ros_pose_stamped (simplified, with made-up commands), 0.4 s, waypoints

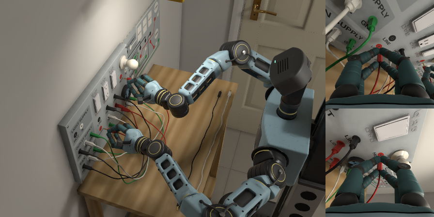R 616 30 258, 92 -37 -12, 2 -26 96, 0, tips 19 -4 132, 19 7 132, -19 8 131, -19 -9 131. L 617 221 178, 91 -32 -27, 0 -64 77, 0, tips 19 6 130, 19 -7 131, -19 -9 131, -19 9 131. Base. Camera 171 964 1169, 23 -66 -71, -94 -34 0
right_pose: {position: {x: 0.6159, y: 0.0301, z: 0.2581}, orientation: {x: 0.666, y: 0.339, z: 0.434, w: 0.503}}
right_gripper: {position: 0.0000}
right_thumb: {thumb_x: 0.0186, thumb_y: -0.0041, thumb_z: 0.1319}
right_index: {index_x: 0.0186, index_y: 0.0074, index_z: 0.1325}
right_middle: {middle_x: -0.0186, middle_y: 0.0078, middle_z: 0.1310}
right_ring: {ring_x: -0.0186, ring_y: -0.0094, ring_z: 0.1310}
left_pose: {position: {x: 0.6175, y: 0.2215, z: 0.1778}, orientation: {x: 0.763, y: 0.227, z: 0.489, w: 0.356}}
left_gripper: {position: 0.0000}
left_thumb: {thumb_x: 0.0186, thumb_y: 0.0055, thumb_z: 0.1304}
left_index: {index_x: 0.0186, index_y: -0.0067, index_z: 0.1306}
left_middle: {middle_x: -0.0186, middle_y: -0.0094, middle_z: 0.1307}
left_ring: {ring_x: -0.0186, ring_y: 0.0091, ring_z: 0.1307}
base: {forward: 0.0000, left: 0.0000, turn_left: 0.000}

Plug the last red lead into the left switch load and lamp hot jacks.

right_pose: {position: {x: 0.6234, y: 0.0270, z: 0.2607}, orientation: {x: 0.666, y: 0.340, z: 0.434, w: 0.503}}
right_thumb: {thumb_x: 0.0186, thumb_y: 0.0023, thumb_z: 0.1292}
right_index: {index_x: 0.0186, index_y: -0.0027, index_z: 0.1284}
right_middle: {middle_x: -0.0186, middle_y: 0.0020, middle_z: 0.1282}
right_ring: {ring_x: -0.0186, ring_y: -0.0025, ring_z: 0.1285}
left_pose: {position: {x: 0.6247, y: 0.2215, z: 0.1746}, orientation: {x: 0.763, y: 0.227, z: 0.489, w: 0.356}}
left_thumb: {thumb_x: 0.0186, thumb_y: 0.0026, thumb_z: 0.1296}
left_index: {index_x: 0.0186, index_y: -0.0017, index_z: 0.1287}
left_middle: {middle_x: -0.0186, middle_y: -0.0039, middle_z: 0.1284}
left_ring: {ring_x: -0.0186, ring_y: 0.0029, ring_z: 0.1281}
base: {forward: -0.0001, left: -0.0004, turn_left: 0.000}
